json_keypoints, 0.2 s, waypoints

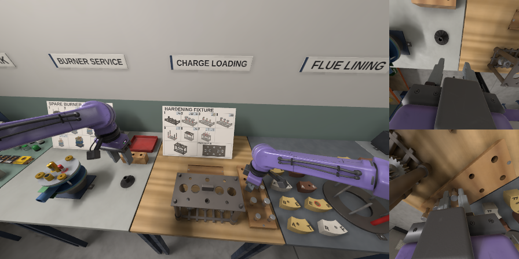R 445 -224 913, -1 -1 -100, 87 -50 0, 22. L 441 310 1066, 0 0 -100, -12 -99 0, 47. Base. Camera 136 6 1483, 77 5 -63, 7 -100 0
{"right": {"points": [446.2, -222.9, 1033.4, 426.9, -213.2, 913.5, 463.5, -234.1, 913.3]}, "left": {"points": [440.7, 309.9, 1186.4, 436.9, 276.7, 1066.4, 445.1, 343.0, 1066.4]}, "base": [0.0, 0.0, 0.000]}

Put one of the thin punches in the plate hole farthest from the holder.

{"right": {"points": [445.6, -223.2, 1033.9, 436.0, -219.0, 913.9, 453.4, -228.9, 913.9]}, "left": {"points": [440.5, 309.8, 1186.5, 436.7, 276.5, 1066.5, 445.0, 342.8, 1066.5]}, "base": [0.0, 0.0, 0.001]}
